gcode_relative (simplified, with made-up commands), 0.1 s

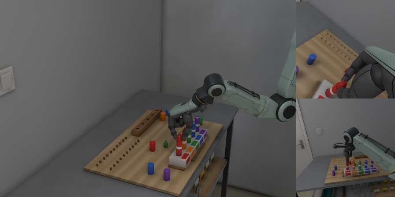R 430 377 141, 0 0 -100, 98 20 0, 5, tips 20 39 148, 21 71 150, 8 54 76, -14 52 67. Base. Camera -293 1582 899, 54 -74 -39, -81 -59 0

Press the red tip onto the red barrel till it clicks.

G91 G1 X0.0 Y0.0 Z0.0 A0.0 B0.0 C0.0 S5.1
M100 (thumb) -0.5 -2.5 0.5
M100 (index) -0.5 2.6 0.6
